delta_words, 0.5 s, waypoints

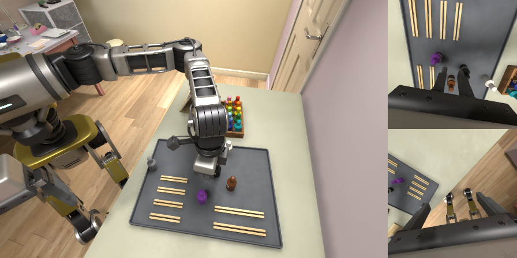R -268 293 69, 0 100 0, -79 0 -62, 110. L 23 458 239, 0 100 1, 28 -1 96, 26. Base. Camera 560, -3 75 66, 100 4 0

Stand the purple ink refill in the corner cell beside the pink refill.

R right 0 L left 19 down 2 near 44 cw 8 B500500500
